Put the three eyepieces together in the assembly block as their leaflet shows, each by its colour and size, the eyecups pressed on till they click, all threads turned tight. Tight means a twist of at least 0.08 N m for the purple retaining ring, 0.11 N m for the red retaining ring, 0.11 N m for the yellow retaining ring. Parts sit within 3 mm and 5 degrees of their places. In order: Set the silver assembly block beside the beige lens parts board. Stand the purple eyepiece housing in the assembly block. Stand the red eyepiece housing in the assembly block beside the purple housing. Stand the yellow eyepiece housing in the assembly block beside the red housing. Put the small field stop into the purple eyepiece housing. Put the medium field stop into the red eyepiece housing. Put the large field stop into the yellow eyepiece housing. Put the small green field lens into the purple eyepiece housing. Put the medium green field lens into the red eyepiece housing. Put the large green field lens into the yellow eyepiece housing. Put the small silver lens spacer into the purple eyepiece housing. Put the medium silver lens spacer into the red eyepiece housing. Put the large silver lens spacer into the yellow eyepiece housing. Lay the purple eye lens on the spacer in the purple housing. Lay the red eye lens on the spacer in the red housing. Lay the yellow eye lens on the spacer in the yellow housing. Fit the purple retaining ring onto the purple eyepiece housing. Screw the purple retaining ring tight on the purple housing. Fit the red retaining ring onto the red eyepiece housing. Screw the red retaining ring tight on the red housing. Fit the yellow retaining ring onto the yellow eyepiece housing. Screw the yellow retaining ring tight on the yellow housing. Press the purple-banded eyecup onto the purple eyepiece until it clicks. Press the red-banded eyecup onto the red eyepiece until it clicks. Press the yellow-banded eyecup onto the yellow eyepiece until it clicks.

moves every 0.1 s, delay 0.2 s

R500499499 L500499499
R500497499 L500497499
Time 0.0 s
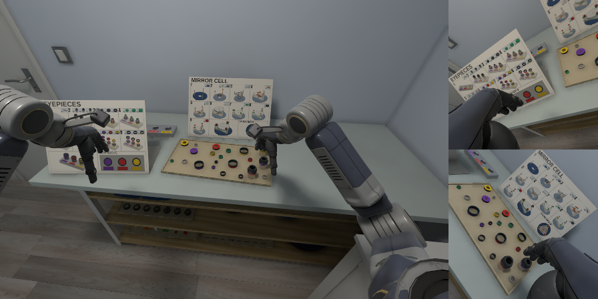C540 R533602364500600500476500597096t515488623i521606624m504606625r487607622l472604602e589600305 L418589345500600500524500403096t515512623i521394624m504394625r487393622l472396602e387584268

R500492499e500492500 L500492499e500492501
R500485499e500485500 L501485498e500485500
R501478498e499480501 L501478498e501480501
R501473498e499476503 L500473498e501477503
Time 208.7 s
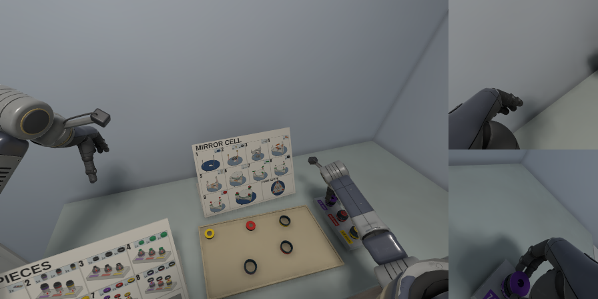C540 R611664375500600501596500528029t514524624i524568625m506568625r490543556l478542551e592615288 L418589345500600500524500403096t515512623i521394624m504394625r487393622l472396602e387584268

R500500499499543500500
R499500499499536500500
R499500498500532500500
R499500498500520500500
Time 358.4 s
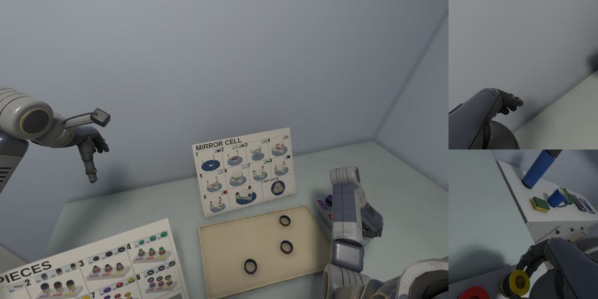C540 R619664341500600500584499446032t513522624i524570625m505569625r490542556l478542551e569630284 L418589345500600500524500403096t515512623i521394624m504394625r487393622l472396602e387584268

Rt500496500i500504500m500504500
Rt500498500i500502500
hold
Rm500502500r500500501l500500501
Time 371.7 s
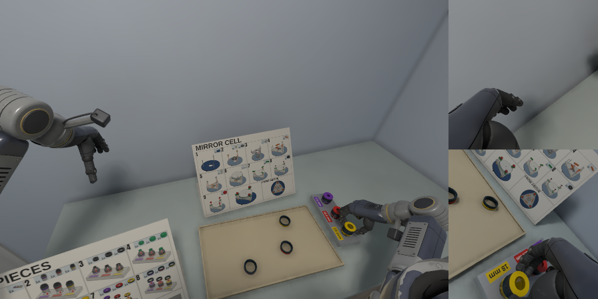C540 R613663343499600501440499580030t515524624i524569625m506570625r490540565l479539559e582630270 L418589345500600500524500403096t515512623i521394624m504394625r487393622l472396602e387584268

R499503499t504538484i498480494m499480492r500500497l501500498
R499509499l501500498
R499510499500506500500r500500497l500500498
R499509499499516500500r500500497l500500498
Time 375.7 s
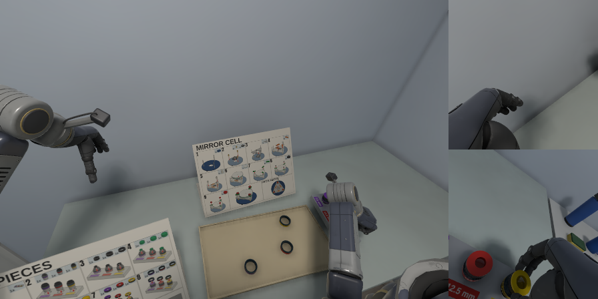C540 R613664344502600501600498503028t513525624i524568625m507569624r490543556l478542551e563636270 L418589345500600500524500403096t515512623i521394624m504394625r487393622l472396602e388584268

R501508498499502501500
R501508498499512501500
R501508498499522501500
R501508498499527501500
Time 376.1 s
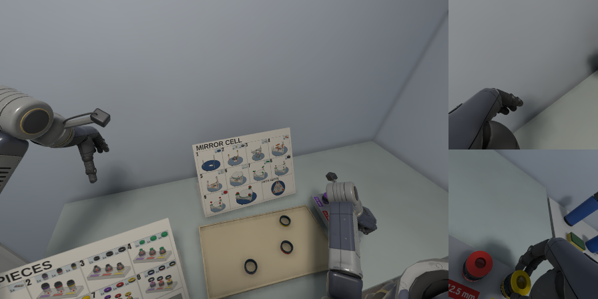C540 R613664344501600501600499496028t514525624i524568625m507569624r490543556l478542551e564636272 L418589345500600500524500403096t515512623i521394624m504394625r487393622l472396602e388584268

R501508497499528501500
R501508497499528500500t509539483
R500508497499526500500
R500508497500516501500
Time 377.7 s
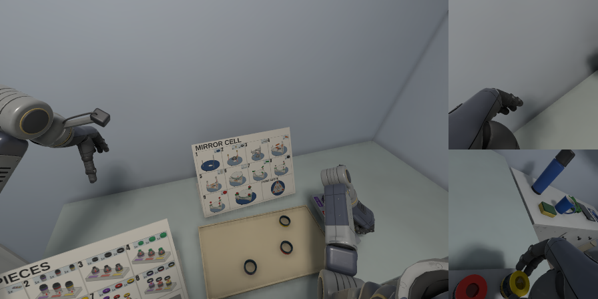C540 R613663343501600499596499472036t516521624i524572625m507572625r490543556l478542551e565633278 L418589345500600500524500403096t515512623i521394624m504394625r487393622l472396602e387584267

R499500499500452500500t500498500i499502500r500498507l501498506
R500500500500452500500r500500504l500499503
R500500499500452500500r500499503l501498503
R500500499500452500500t500501500r500500502l501499503e499502486
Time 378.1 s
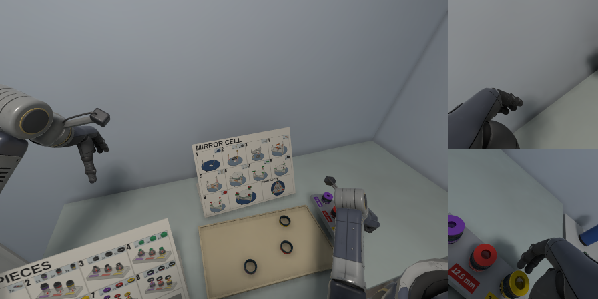C540 R613663344500600500590500544044t515517624i524576625m507576625r490541562l479540556e560638263 L418589345500600500524500403096t515512623i521394624m504394625r487393622l472396602e387584268

R501500499501451500500
R501500498501455500500r500500502l500500502
R501499499501472500500r500500502
R500499499500490500500
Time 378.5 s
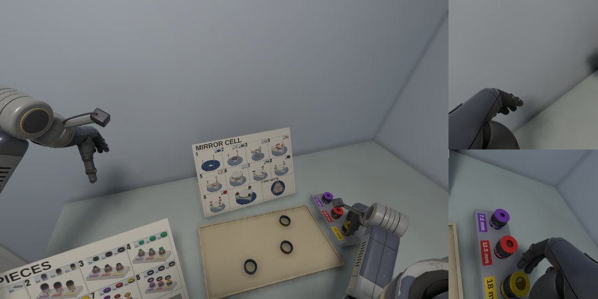C540 R613663344500600501540499592043t515518624i524576625m507576625r490541564l479539559e561638260 L418589345500600500524500403096t515512623i521394624m504394625r487393622l472396602e387584268

Rr500499501
hold
R500500499
hold
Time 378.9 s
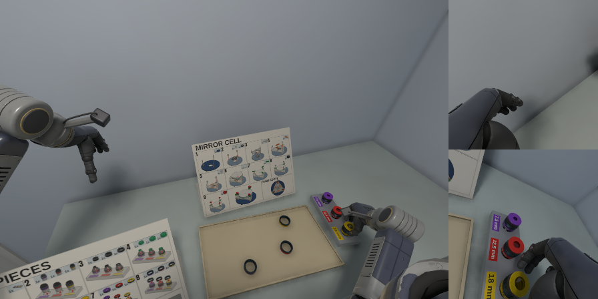C540 R613663343500600501531499595043t515518624i524576625m507576625r490540566l479539559e562638260 L418589345500600500524500403096t515512623i521394624m504394625r487393622l472396602e387584268

Rt500505500i500496500m500496500
hold
Rt500505500i500496500m500496500
Rt500504500i500496500m500496500
Rt500504500i500496500m500496500
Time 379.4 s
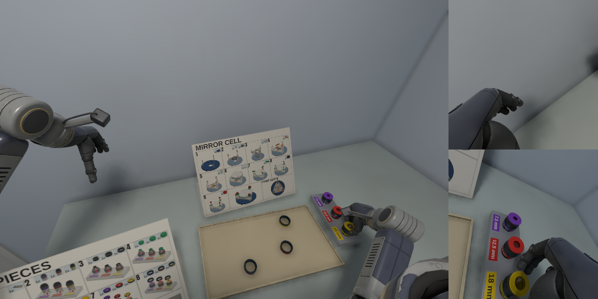C540 R613663344500600501532499595036t515521624i524572625m507573625r490540566l479539559e562638261 L418589345500600500524500403096t515512623i521394624m504394625r487393622l472396602e387584268

Rt500499500i500496500m500496500
Rt500507499i500498500m500498500
Rt502523494i499491498m499491497r500501498l500501498
Rt504538486i498485495m499485494r500500497l501500497
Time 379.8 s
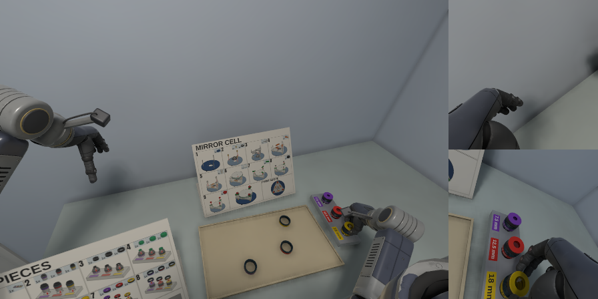C540 R613663344500600501532499595033t515522625i524569625m507570625r490540566l479539559e562638261 L418589345500600500524500403096t515512623i521394624m504394625r487393622l472396602e387584268

Rt504540483i498481494m499482492l501501497
R500502499t504539483i497480493m499480492r500500497l501501497
R500508500r500500497
R500510500500506500500i497480493l500500498
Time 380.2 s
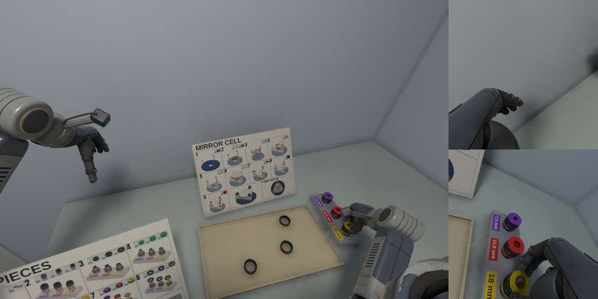C540 R613663344500600501532499595028t515526624i524569625m506569625r490540563l479539556e562638261 L418589345500600500524500403096t515512623i521394624m504394625r487393622l472396602e387584268

R500509499500516500500t504539483r500500497l500500498
R501509499499523501500
R501508500499526501500t506539483i497481494r500501497l500501498
R501508499499527500500
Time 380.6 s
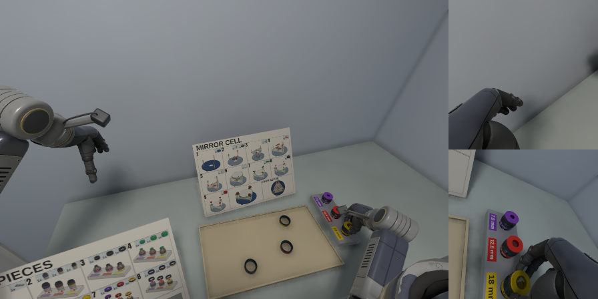C540 R613664344501600502546498589027t513526624i525568625m505568625r490540560l479540554e560639260 L418589346500600500524500403096t515512623i521394624m504394625r487393622l472396602e388584269

R501508498500527500500
R502507498500527501500t511540483m501481492r499501499l500501499
R502507498499527501500
R501507498499521500500t513540483r499501499
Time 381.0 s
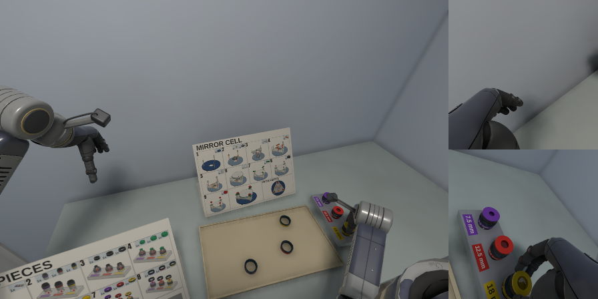C540 R613664344501600502576498565027t510526624i525566624m505569625r491541557l479541552e559639261 L418589346500600500524500403096t515512623i521394624m504394625r487393622l472396602e388584268

hold
R501507498499503501500
Rt513540482r500501499
hold
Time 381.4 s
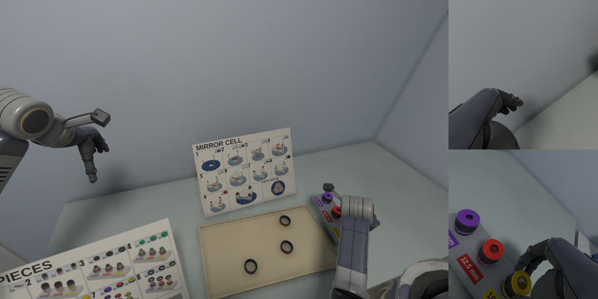C540 R613664344502600502589498546027t511525624i525567624m507569625r490542557l478542551e559638263 L418589345500600500524500403096t515512623i521394624m504394625r487393622l472396602e388584268

hold
R501509498
R501509499499507501500
R501509499499517501500t512540482i495481493
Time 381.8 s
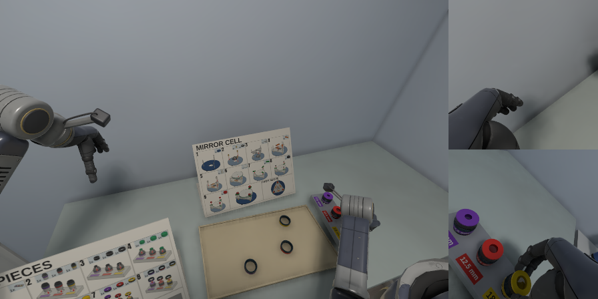C540 R613664344501600501589498546027t513525624i525567625m507569625r490543556l478542551e559638263 L418589345500600500524500403096t515512623i521394624m504394625r487393622l472396602e388584268

R500508499499524501500
R500508499499526501500e509496514
R500508499499527501500e510495516
R500508499500527501500
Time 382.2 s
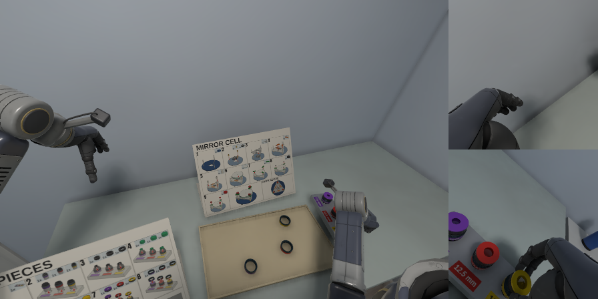C540 R613664344501600501598499521028t517525624i523568625m506568624r490543556l478542551e562637268 L418589346500600500524500403096t515512623i521394624m504394625r487393622l472396602e388584268

R500507499500527501500t506540482m499483493
R500507499499527501500
R500506499499521501500
R500506498499510501500t501539483i498481494
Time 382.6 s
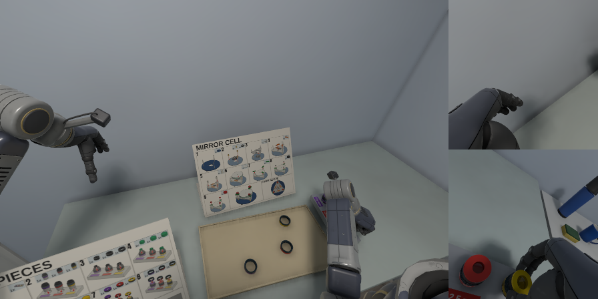C540 R613665344502600501598499482027t521525624i523568624m505568624r490543556l478542551e565634276 L418589346500600500524500403096t515512623i521394624m504394625r487393622l472396602e388584268

R499505497499503501500
R499505497t497538484m501483494
hold
R499504497t497522493i499489497m501490497
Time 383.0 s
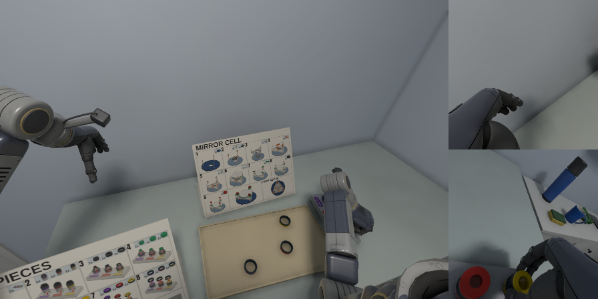C540 R613665344502600501595498469026t523527624i522567624m505568624r490543556l478542551e565633278 L418589345500600500524500403096t515512623i521394624m504394625r487393622l472396602e388584268

R499501497t500502500i500499500m499499500
R499500498t501499500i500501500m499501500
R499500498t500498500i500503500m499502500
Rt500498499i500503500m500503499
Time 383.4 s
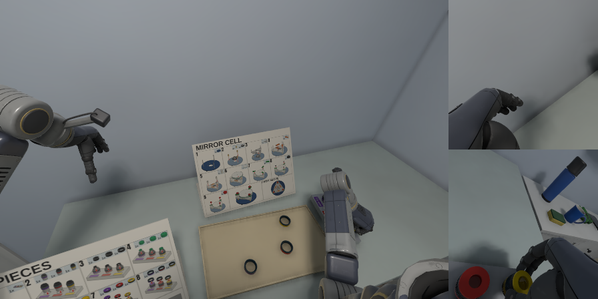C540 R613665344502600500595499469029t523525624i522568625m505569624r490543556l478542551e565633278 L418589345500600500524500403096t515512623i521394624m504394625r487393622l472396602e387584268

Rt498492500i500507500m500507500r500499502l500499501
Rt495492500i500508501m501507501r500499504l501498503
Rt494495500i501506500m501504501l501498506
Rt494499500i501500500r500499506l500500504
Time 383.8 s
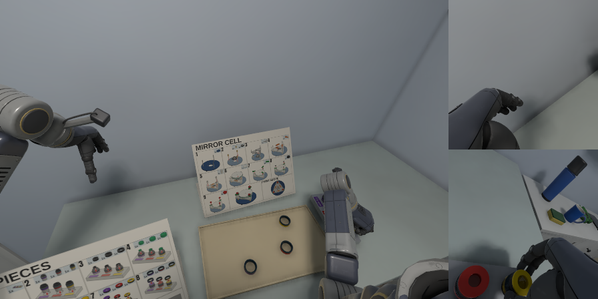C540 R613665343501600500595499469039t522520624i522574625m505574624r490542557l478541552e565633278 L418589345500600500524500403096t515512623i521394624m504394625r487393622l472396602e387584268

Rt496501500i501498500m501499500l500499503
Rr500499505l500500502
R500500500r500500502
Rr500500502l500500502
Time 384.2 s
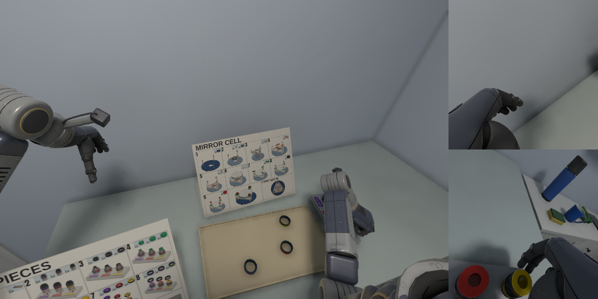C540 R613665343501600500595499469044t516517624i523576625m506576625r490541563l478540557e565633278 L418589345500600500524500403096t515512623i521394624m504394625r487393622l472396602e387584268

hold
hold
R501489499l501500501
R501479499
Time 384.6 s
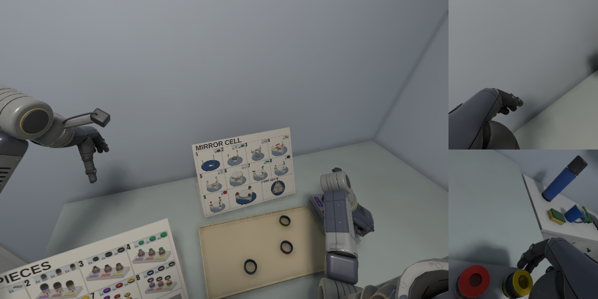C540 R613665344501600500595499469043t515517624i524576625m506576625r490540566l478539559e565633278 L418589345500600500524500403096t515512623i521394624m504394625r487393622l472396602e387584268

R500475499
R499478499
R500486499
hold
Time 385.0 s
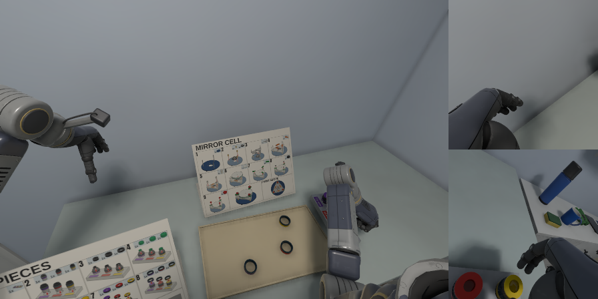C540 R613656344501600500595499469043t515517624i524576625m506576625r490540566l479539560e566632281 L418589345500600500524500403096t515512623i521394624m504394625r487393622l472396602e387584268

hold
hold
Re506499499
Re512498497
Re515497496
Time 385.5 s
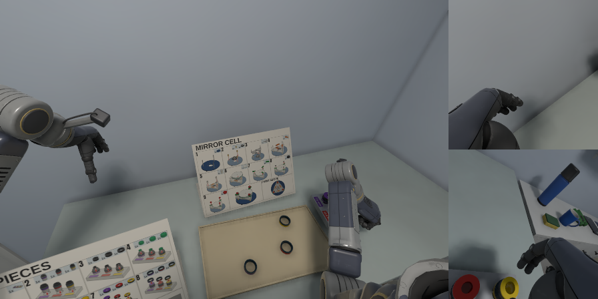C540 R613655344501600500595499469043t515517624i524576625m506576625r490540566l479539560e568632281 L418589345500600500524500403096t515512623i521394624m504394625r487393622l472396602e387584268

Re516496496
Re516495497
Re516495497
Re515495498
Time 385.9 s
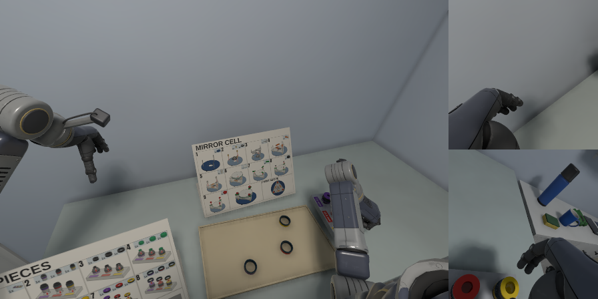C540 R613655344501600500595499469043t515517624i524576625m506576625r490540566l479539560e574630279 L418589345500600500524500403096t515512623i521394624m504394625r487393622l472396602e387584268

hold
hold
R498499499500499500500t500499500i500502500m500502500
R494499500500492500500t500497500i500504500m500504500
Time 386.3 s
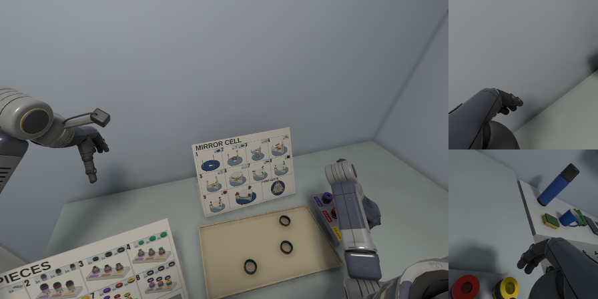C540 R613655344501600500595499468043t515517624i524576625m506576625r490540566l479539560e578629278 L418589345500600500524500403096t515512623i521394624m504394625r487393622l472396602e387584268

R490500502500484500500
R489500502500481500500i500502500
R489500502500481500500
R489499502500482500500
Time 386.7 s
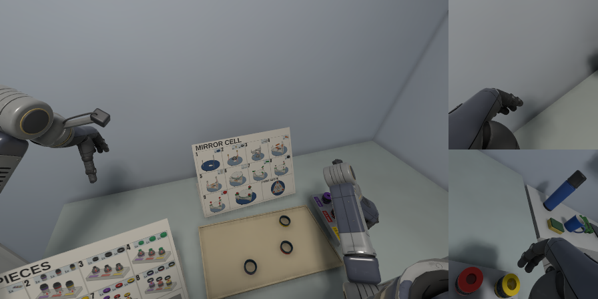C540 R610655344501600500599499484049t515515624i524579625m506579625r490540566l479539560e576631274 L418589345500600500524500403096t515512623i521394624m504394625r487393622l472396602e387584268

R489499502501482500500e497504487
R489500503501481500500
R489500503500481500500
R489500502500481500500
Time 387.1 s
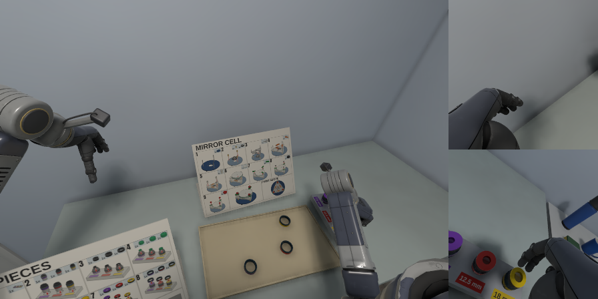C540 R605655346501600501599499512050t515515624i524579625m506580625r490540566l479539560e574633268 L418589345500600500524500403096t515512623i521394624m504394625r487393622l472396602e387584268

R489500502500481501500
R489499502500481501500
R489499502500482500500
R489500502501482500500
